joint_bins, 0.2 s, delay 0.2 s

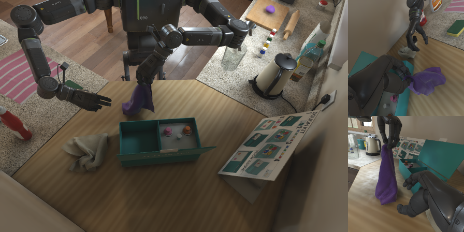R joints 75 71 -92 86 155 -59 -58, 424 -276 130, -25 56 -79, 62 72 31, 49, tips 15 15 124, 24 79 125, 7 79 126, -10 40 66, -21 39 60. L joints 92 19 -82 102 78 -65 27, 419 -88 230, 0 0 -100, -51 86 0, 0, tips 16 -43 122, 23 -58 124, 6 -56 124, -10 -43 56, -22 -42 51. Torso joints 393. Base. Camera 1045 -199 988, -49 22 -85, 22 97 12

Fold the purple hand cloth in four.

107 133 144 136 140 140 136 134 128 128 128 128 128 128 128 128 128 128 128 128 128 128 128 134 133 130 135 127 121 144 0 128 128 128 128 128 128 128 128 128 128 128 128 128 128 128 129 128 128 128
